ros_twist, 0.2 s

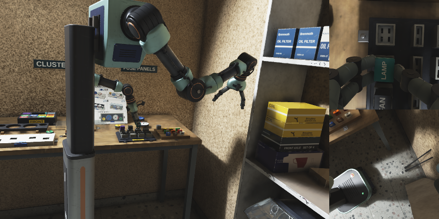R 608 -131 319, 9 42 -90, 85 -50 -15, 126, tips 0 -75 146, 12 74 147, -12 74 147. L 321 363 78, 34 -3 -94, -18 -98 -3, 17, tips 0 17 144, 12 -17 146, -12 -16 146. Base. Camera -286 -1057 561, 48 85 -24, 88 -47 7

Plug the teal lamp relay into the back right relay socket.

right_twist: {linear: {x: 0.000, y: 0.000, z: 0.000}, angular: {x: 0.00, y: 0.00, z: 0.00}}
right_gripper: {position: 0.126}
right_thumb: {thumb_x: 0.000, thumb_y: 0.000, thumb_z: 0.000}
right_index: {index_x: 0.000, index_y: 0.000, index_z: 0.000}
right_middle: {middle_x: 0.000, middle_y: 0.000, middle_z: 0.000}
left_twist: {linear: {x: -0.001, y: 0.001, z: -0.016}, angular: {x: 0.03, y: 0.05, z: 0.07}}
left_gripper: {position: 0.002}
left_thumb: {thumb_x: 0.000, thumb_y: 0.000, thumb_z: 0.000}
left_index: {index_x: 0.000, index_y: 0.000, index_z: 0.000}
left_middle: {middle_x: 0.000, middle_y: 0.000, middle_z: 0.000}
cmd_vel: {linear: {x: 0.000, y: 0.000}, angular: {z: 0.00}}
